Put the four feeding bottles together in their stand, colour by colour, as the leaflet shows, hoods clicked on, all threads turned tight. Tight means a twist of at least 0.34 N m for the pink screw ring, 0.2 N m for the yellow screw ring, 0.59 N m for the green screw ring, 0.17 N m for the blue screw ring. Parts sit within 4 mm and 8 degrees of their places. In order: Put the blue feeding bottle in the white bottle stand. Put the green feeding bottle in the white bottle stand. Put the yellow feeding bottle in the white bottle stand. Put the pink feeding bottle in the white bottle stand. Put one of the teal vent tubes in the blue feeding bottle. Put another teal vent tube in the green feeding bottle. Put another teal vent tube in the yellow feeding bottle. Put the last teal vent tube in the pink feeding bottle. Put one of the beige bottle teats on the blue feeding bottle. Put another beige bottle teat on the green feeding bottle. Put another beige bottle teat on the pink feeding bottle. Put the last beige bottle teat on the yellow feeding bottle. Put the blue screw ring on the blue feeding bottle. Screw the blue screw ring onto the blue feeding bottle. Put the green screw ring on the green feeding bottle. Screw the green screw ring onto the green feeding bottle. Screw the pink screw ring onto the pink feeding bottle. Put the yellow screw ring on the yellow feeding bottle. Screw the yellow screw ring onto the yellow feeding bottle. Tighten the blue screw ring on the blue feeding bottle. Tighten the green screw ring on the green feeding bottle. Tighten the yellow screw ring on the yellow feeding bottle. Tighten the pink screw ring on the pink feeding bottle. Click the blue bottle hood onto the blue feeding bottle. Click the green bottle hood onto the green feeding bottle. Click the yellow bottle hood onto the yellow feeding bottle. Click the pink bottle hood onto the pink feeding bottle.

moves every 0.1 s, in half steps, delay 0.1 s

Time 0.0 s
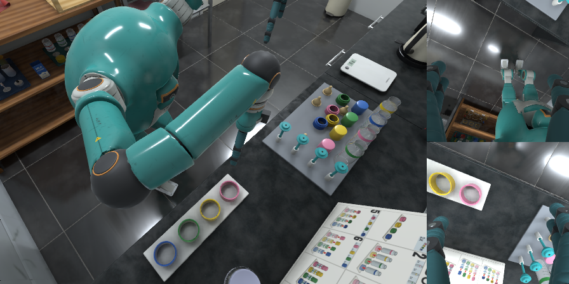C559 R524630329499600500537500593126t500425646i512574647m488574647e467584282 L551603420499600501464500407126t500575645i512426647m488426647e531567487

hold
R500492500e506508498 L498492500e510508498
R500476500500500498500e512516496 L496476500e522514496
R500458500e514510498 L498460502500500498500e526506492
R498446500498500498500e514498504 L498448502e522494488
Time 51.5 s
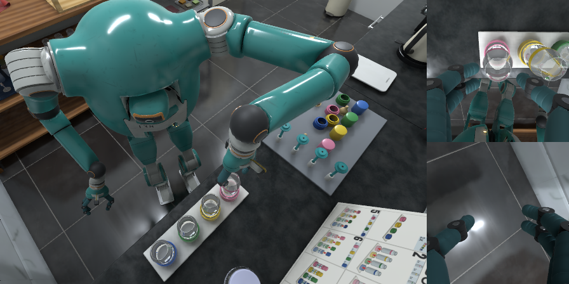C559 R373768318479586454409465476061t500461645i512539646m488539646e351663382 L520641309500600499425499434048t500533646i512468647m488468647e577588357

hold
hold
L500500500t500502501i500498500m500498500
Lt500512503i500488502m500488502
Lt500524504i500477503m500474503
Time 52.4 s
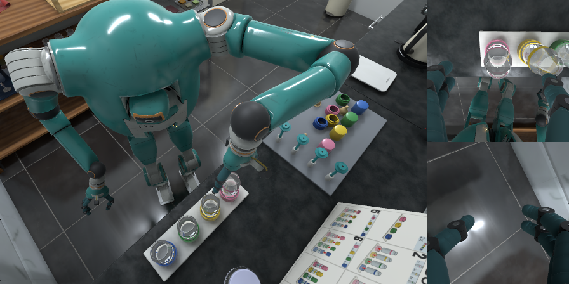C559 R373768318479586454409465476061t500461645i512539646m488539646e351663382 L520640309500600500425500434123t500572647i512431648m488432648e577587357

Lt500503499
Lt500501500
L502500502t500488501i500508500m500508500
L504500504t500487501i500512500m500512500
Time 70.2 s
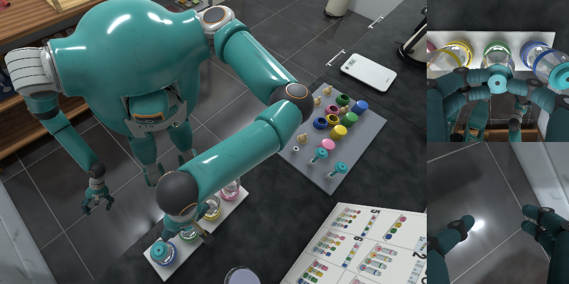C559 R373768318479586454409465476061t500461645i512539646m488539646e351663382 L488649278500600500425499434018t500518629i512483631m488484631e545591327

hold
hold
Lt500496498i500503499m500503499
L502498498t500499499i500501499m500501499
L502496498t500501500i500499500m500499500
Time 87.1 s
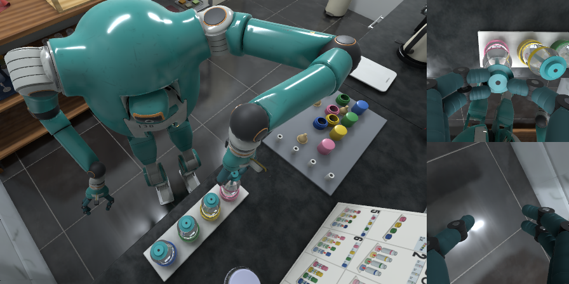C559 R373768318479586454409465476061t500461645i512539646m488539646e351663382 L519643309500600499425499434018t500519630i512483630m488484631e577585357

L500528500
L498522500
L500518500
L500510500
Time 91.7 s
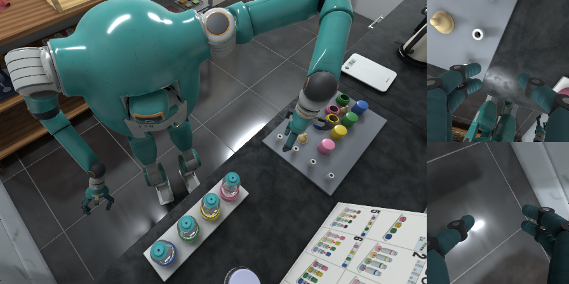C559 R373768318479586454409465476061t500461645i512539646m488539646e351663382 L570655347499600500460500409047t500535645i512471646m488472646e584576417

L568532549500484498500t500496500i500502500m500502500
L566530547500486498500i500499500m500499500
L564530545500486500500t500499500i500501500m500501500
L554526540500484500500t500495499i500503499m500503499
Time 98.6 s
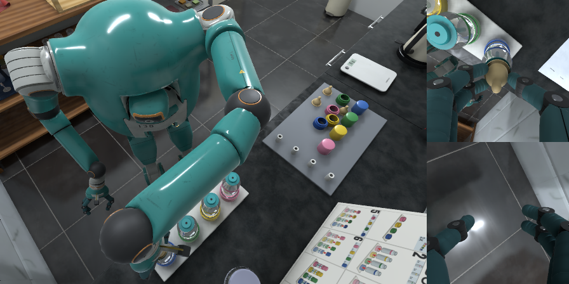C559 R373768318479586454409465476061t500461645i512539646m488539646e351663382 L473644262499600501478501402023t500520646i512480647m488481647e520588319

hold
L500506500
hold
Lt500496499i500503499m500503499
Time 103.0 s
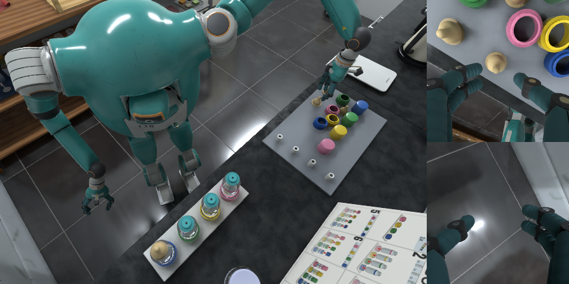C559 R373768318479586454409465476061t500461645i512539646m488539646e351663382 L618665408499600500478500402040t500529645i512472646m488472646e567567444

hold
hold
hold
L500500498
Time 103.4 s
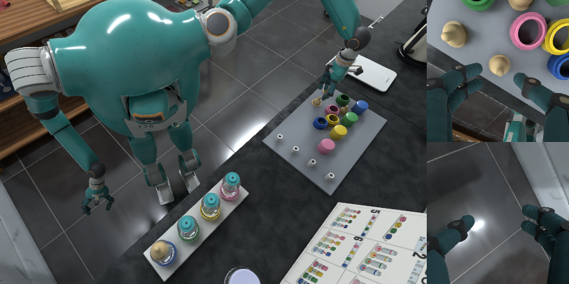C559 R373768318479586454409465476061t500461645i512539646m488539646e351663382 L618665408500600500478500402040t500529645i512472646m488472646e567566445

L500500498
L500500496
hold
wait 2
L494512500
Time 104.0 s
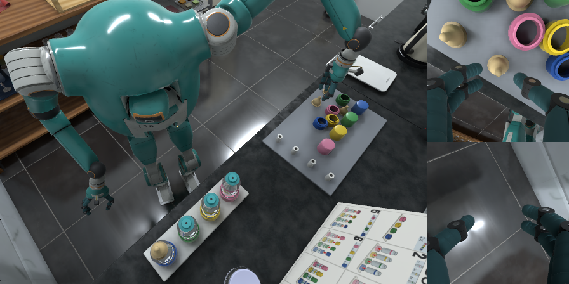C559 R373768318479586454409465476061t500461645i512539646m488539646e351663382 L618665408500600500478500402040t500529645i512472646m488472646e567566444

L488526498
L490542498
L496552498
L500544498
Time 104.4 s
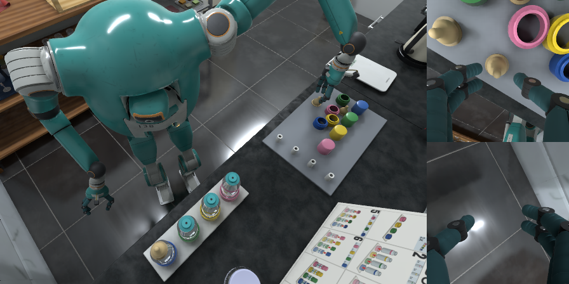C559 R373768318479586454409465476061t500461645i512539646m488539646e351663382 L616670408500600500478500402040t500529645i512472646m488472646e569567443

L502528500
L500514502
hold
hold
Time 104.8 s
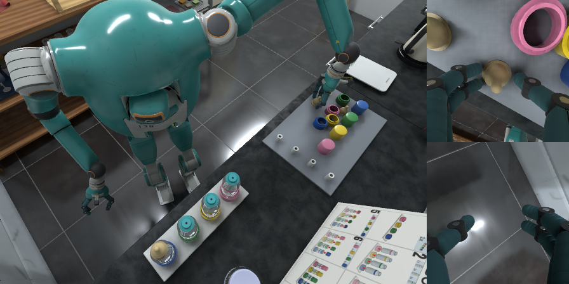C559 R373768318479586454409465476061t500461645i512539646m488539646e351663382 L616677408500600500478500402040t500529645i512472646m488472646e572569440

hold
Lt500495500i500504500m500504500
hold
Li500504500m500504500
Lt500495500i500504500m500504500
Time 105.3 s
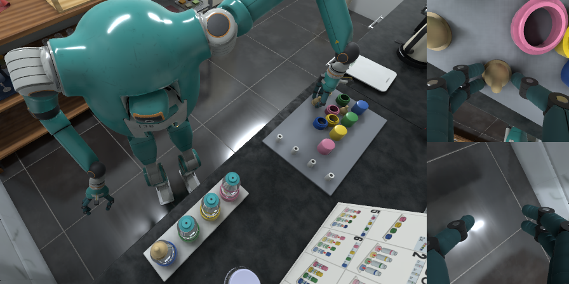C559 R373768318479586454409465476061t500461645i512539646m488539646e351663382 L616677408500600500478500402033t500525645i512475646m488475646e572569440

Li500504500m500504500
Lt500496500i500504500m500504500
Lt500501500i500499500m500504500
Lt500499500i500501500m500499500
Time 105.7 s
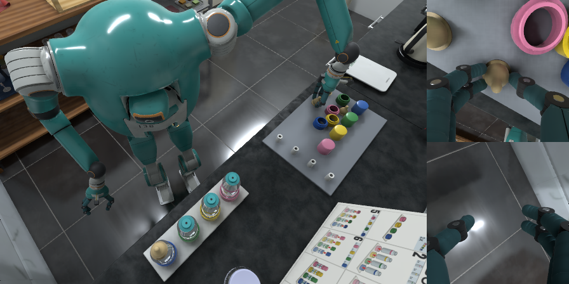C559 R373768318479586454409465476061t500461645i512539646m488539646e351663382 L616677408500600500478500402027t500522646i512478647m488479646e572569440

Lt500495498i500503499m500502499
hold
L500492500t500497499
L500476500
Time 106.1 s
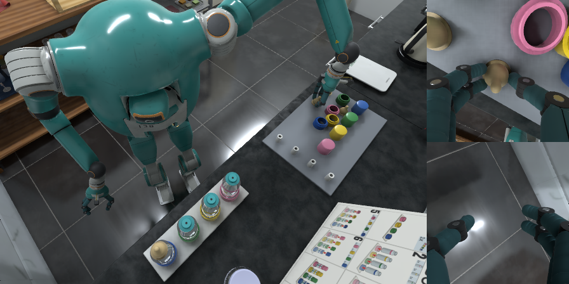C559 R373768318479586454409465476061t500461645i512539646m488539646e351663382 L616677408500600500478500402026t500521645i512478646m488479646e572569440

L492456492e480492522
L478442478e474488528
L456436456
L431438433
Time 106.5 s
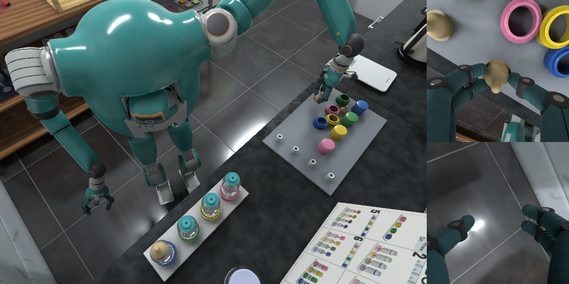C559 R373768318479586454409465476061t500461645i512539646m488539646e351663382 L613667404500600500478500402025t500521645i512478646m488479646e568567444

L417442419
L413442415t500497500e494494502
L411448413t500496499e506502494
L409458411m500503500e520508480
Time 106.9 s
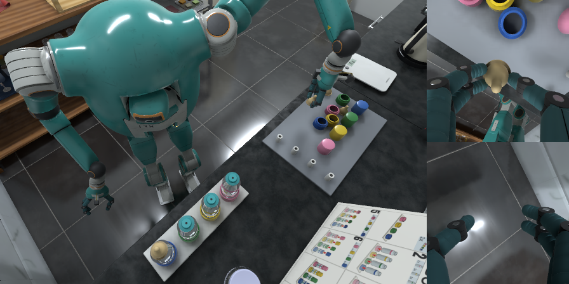C559 R373768318479586454409465476061t500461645i512539646m488539646e351663382 L595654386501600500478500402025t500521645i512478646m488479646e564563446

L407468407e534514464
L405478403i500503499e548522446
L403484405m500503499
L403486407498498504500
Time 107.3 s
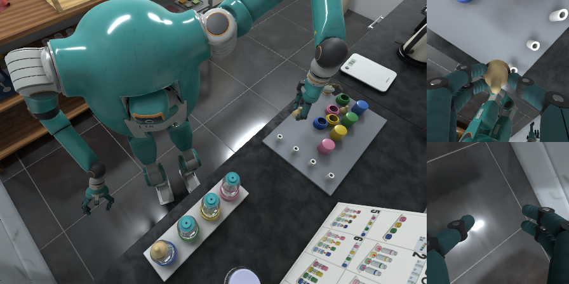C559 R373768318479586454409465476061t500461645i512539646m488539646e351663382 L573647363501600501478501403024t500520645i512479646m488480646e575568434

L403488407
L403486405
L403486405
L401486405e525540346
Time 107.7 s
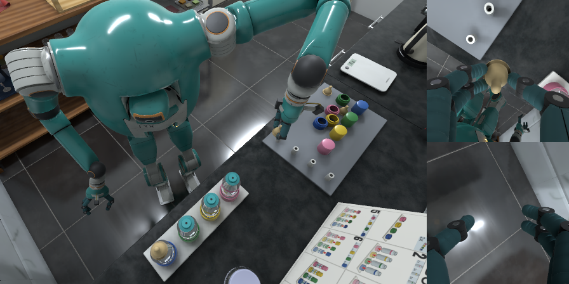C559 R373768318479586454409465476061t500461645i512539646m488539646e351663382 L555644344500600500478500402024t500520645i512479646m488480646e584575415

L403486407e501528344
L403486407e483522346
L403488407500500502500e467518352
L403488407
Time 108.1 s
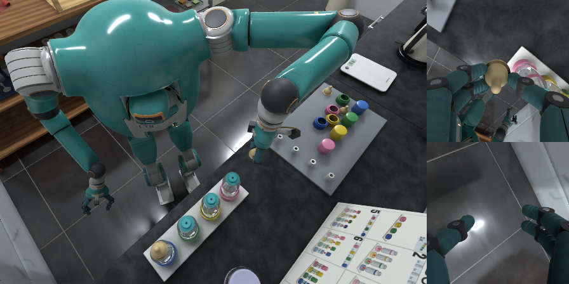C559 R373768318479586454409465476061t500461645i512539646m488539646e351663382 L531640320500600500478500402024t500520645i512479646m488480646e583583373

L403494407
L403498407
L401498405
L403500407
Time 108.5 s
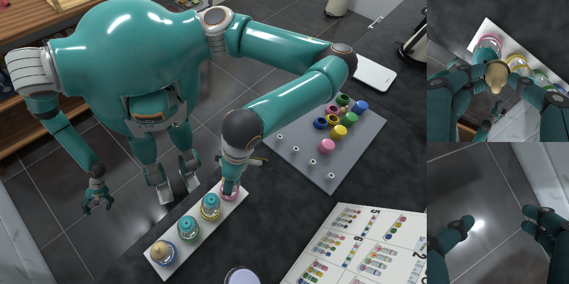C559 R373768318479586454409465476061t500461645i512539646m488539646e351663382 L513639302500600500478500402024t500520645i512479646m488480646e573585351

L407500409500500500500
L413500415
L427500431
L452500452
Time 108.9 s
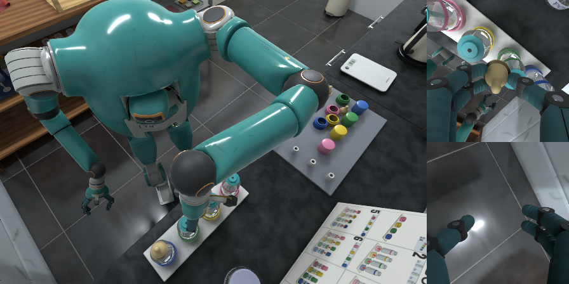C559 R373768318479586454409465476061t500461645i512539646m488539646e351663382 L493639282501600501479501402024t500520645i512479646m488480646e552587331

L476500474
L492500490
hold
hold
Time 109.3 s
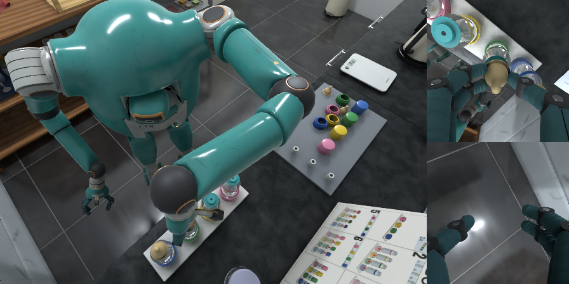C559 R373768318479586454409465476061t500461645i512539646m488539646e351663382 L489639277500600500478501402024t500520645i512479646m488480646e543587326

hold
hold
hold
L500500502
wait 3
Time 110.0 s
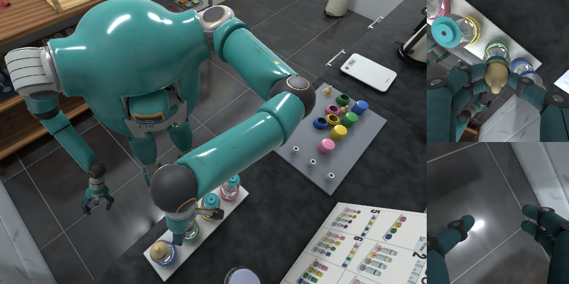C559 R373768318479586454409465476061t500461645i512539646m488539646e351663382 L489639277500600500478500402024t500520645i512479646m488480646e544587326

L500514500500500502500
L498528502502500504500
L498530502
L498524500
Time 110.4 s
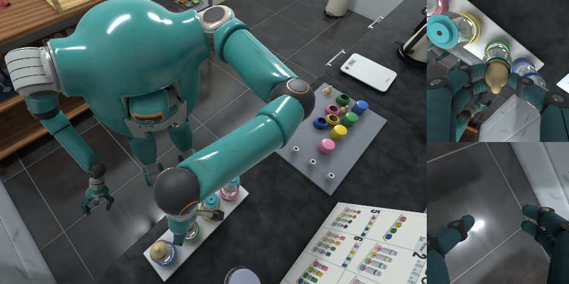C559 R373768318479586454409465476061t500461645i512539646m488539646e351663382 L488643278499600501478501402024t500520645i512479646m488480646e544589326

hold
L500506500
hold
hold
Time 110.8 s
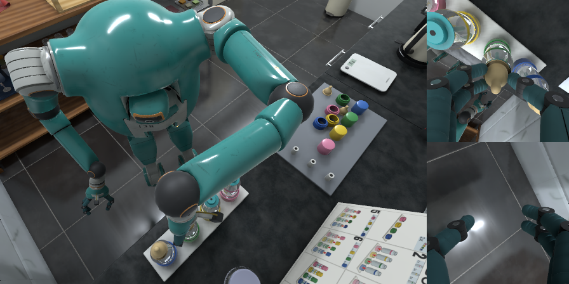C559 R373768318479586454409465476061t500461645i512539646m488539646e351663382 L488646278499600501478501402024t500520645i512479646m488480646e544590326

L500498500t500498500i500502500
Lt500499500i500501500m500501500
L500496500t500501500i500499500m500499500
L502494500t500502500i500498500m500498500
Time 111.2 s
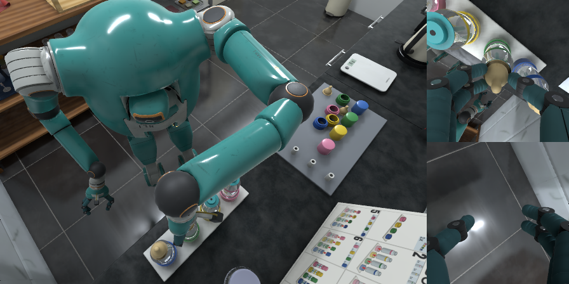C559 R373768318479586454409465476061t500461645i512539646m488539646e351663382 L488645278499600501478501402025t500521645i512479646m488480646e544590326

L502480500t500503500i500496500m500496500
L500464500t500504500i500495500m500495500
L504446504t500506500m500495500
L512440514m500496500
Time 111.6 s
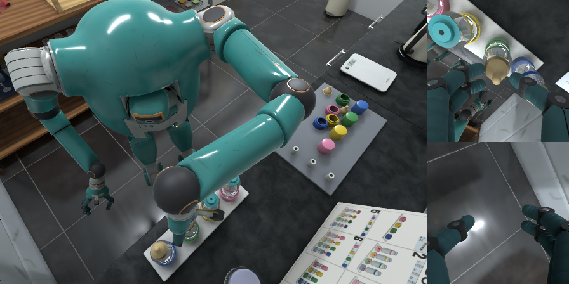C559 R373768318479586454409465476061t500461645i512539646m488539646e351663382 L488640278499600501478501402033t500525645i512474646m488476646e544588326

L536460536
L563486559i500499500e574488547
L585506579500500500500e593496565
L593512589
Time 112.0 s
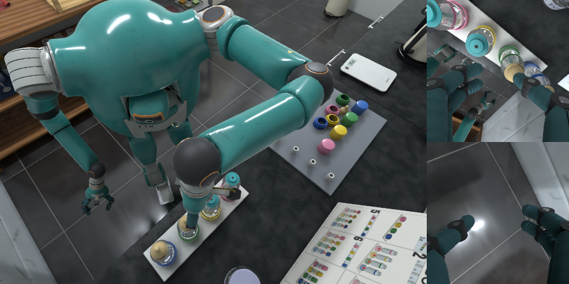C559 R373768318479586454409465476061t500461645i512539646m488539646e351663382 L498633288499600500478500402039t500529645i512473646m488473646e553583333

L595514593
L597516593
L599516593
L597516593
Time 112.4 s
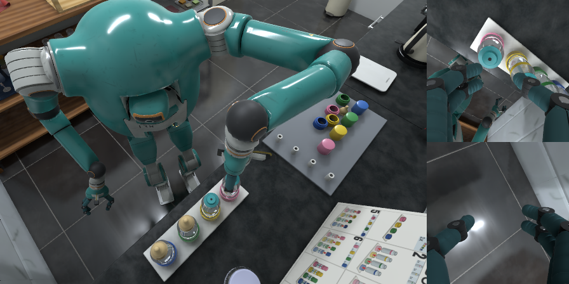C559 R373768318479586454409465476061t500461645i512539646m488539646e351663382 L519636309498600500478500402039t500529645i512472646m488472646e574584353

L595516593500500498500e555488636
L597514593e539480644
L597514591e523476648
L597516591e505470652
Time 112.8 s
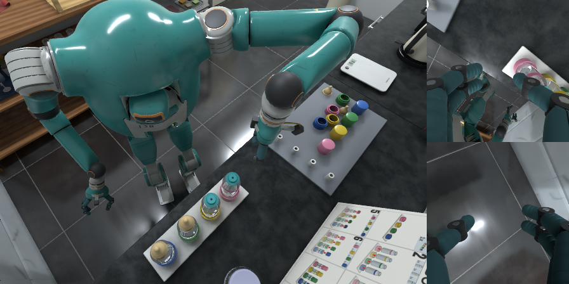C559 R373768318479586454409465476061t500461645i512539646m488539646e351663382 L540639330499600500479500402039t500529645i512472646m488472646e586582384

L597516593
L599514595500500498500
L597514593
L599514593
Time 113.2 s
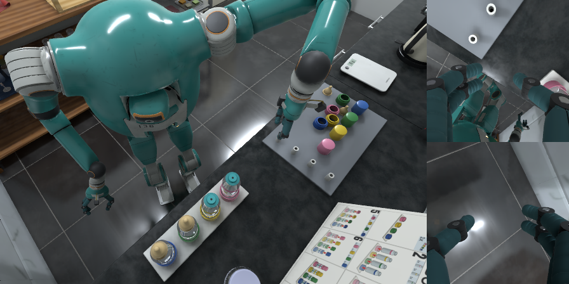C559 R373768318479586454409465476061t500461645i512539646m488539646e351663382 L560643351499600500479500402039t500529645i512472646m488472646e583574417

L601516593502500498500e441462597
L597514593e445472576
L597514593e449476562
L599514595e456480548
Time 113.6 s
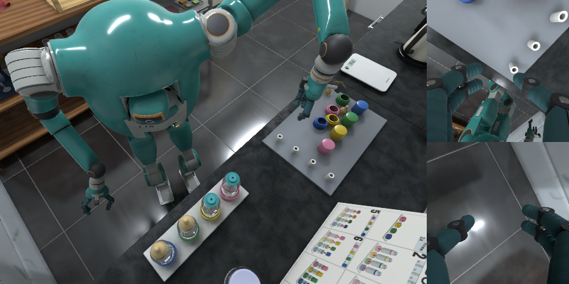C559 R373768318479586454409465476061t500461645i512539646m488539646e351663382 L582646372499600500479500402039t500529645i512472646m488472646e570565439

L597516595500502498500e466488534
L597516595e476494524
L595524593e490502514
L595534591502500498500e502508504
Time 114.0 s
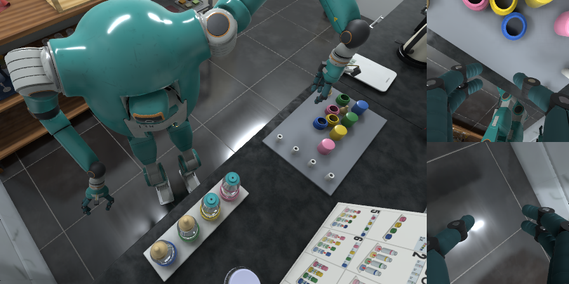C559 R373768318479586454409465476061t500461645i512539646m488539646e351663382 L605651395499600499478499402039t500529645i512472646m488472646e562563448

L593542589e514514494
L591546587e522520488
L585544581e526524484
L575540573
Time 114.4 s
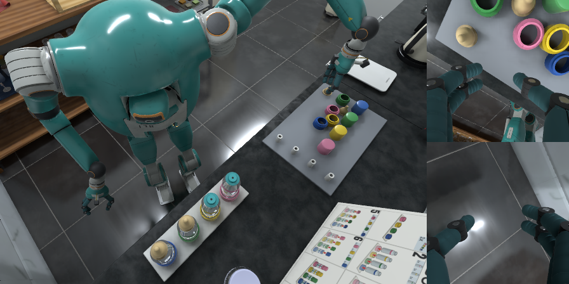C559 R373768318479586454409465476061t500461645i512539646m488539646e351663382 L624660415499600500479499402039t500529645i512472646m488472646e567567445

L556530554
L536518532500500496500
L516508514
L504502504
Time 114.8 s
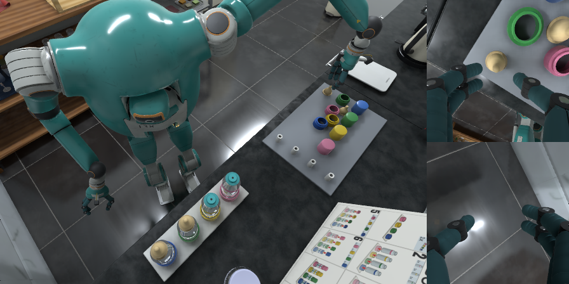C559 R373768318479586454409465476061t500461645i512539646m488539646e351663382 L633665423500600499479499402039t500529645i512472646m488472646e571570442

L500500500
hold
L500502498
L498514498
L496528496
L498542496
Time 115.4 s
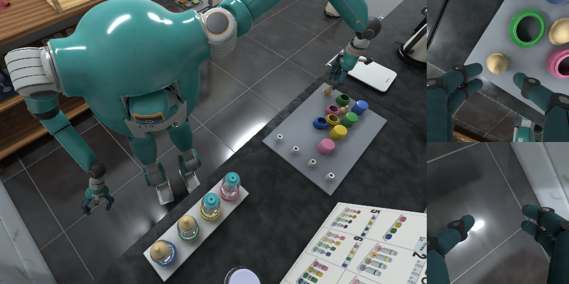C559 R373768318479586454409465476061t500461645i512539646m488539646e351663382 L633667423500600500479500402039t500529645i512472646m488472646e572571441

L500550498
L500544500
L500528502
L500512502
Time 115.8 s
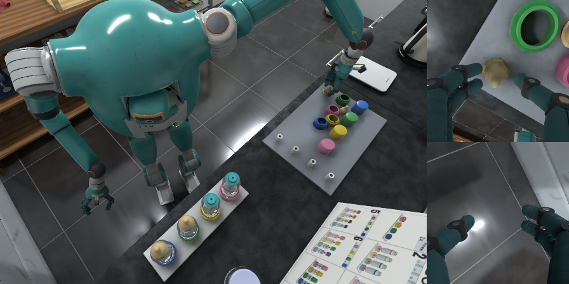C559 R373768318479586454409465476061t500461645i512539646m488539646e351663382 L632676423500600500479500402039t500529645i512472646m488472646e575573438

hold
hold
Lt500495500i500504500m500505500
hold
Lt500495500i500504500
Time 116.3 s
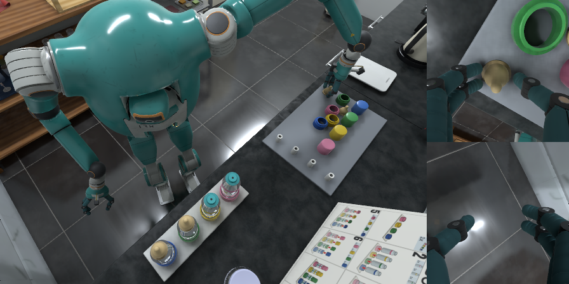C559 R373768318479586454409465476061t500461645i512539646m488539646e351663382 L632677423500600500479500402038t500528645i512473646m488473646e575573437

Lt500495500i500504500m500504500
Lt500495500i500504500m500504500
Lt500495500i500504500m500504500
Lt500499500i500501500m500501500
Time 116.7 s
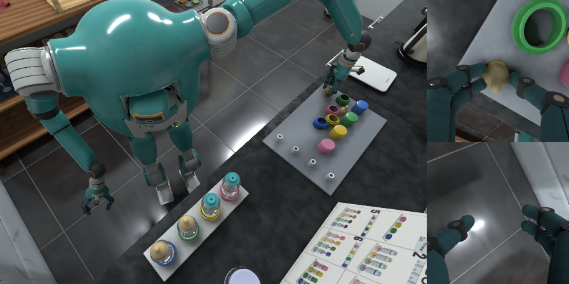C559 R373768318479586454409465476061t500461645i512539646m488539646e351663382 L632677423500600500479500402027t500521646i512478646m488478647e575573437

Lt500496498i500502499m500503499
L500494500
L498478500t500495498i500504499m500504499
L492460492
L482444478e474484530
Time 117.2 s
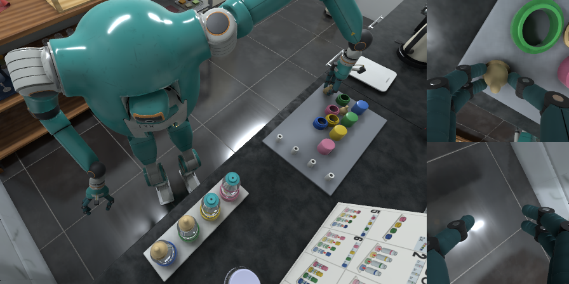C559 R373768318479586454409465476061t500461645i512539646m488539646e351663382 L632675423500600500479500402025t500520645i512478646m488479647e574572438

L464438456m500504499e470480532
L443440430500500502500e470474526
L429444417e474474518
L423444411e478480514
